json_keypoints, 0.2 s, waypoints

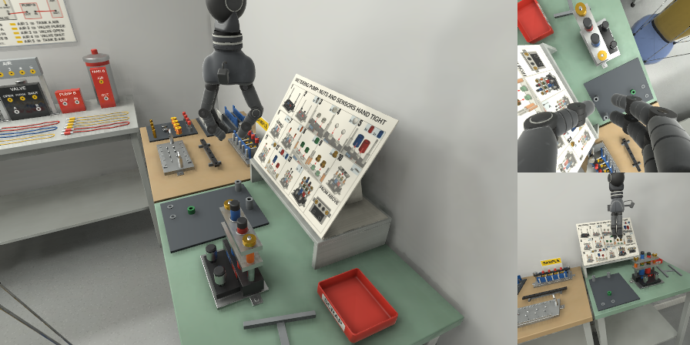R 678 -174 1152, -2 2 -100, -64 76 3, 24, tips 0 -26 176, 15 21 177, -15 21 177. Camera 284 -696 1435, 57 63 -53, 73 -68 -2
{"arm": {"points": [680.1, -176.5, 1271.6, 691.8, -190.9, 1151.0, 663.3, -157.1, 1152.3], "thumb": [0.0, -26.0, 175.9], "index": [15.2, 20.8, 177.4], "middle": [-15.2, 20.8, 177.4]}}

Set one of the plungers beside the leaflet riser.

{"arm": {"points": [666.6, -191.0, 1261.6, 676.0, -202.9, 1141.1, 651.7, -174.4, 1142.2], "thumb": [0.0, -21.8, 175.6], "index": [15.2, 19.9, 177.1], "middle": [-15.2, 19.9, 177.1]}}
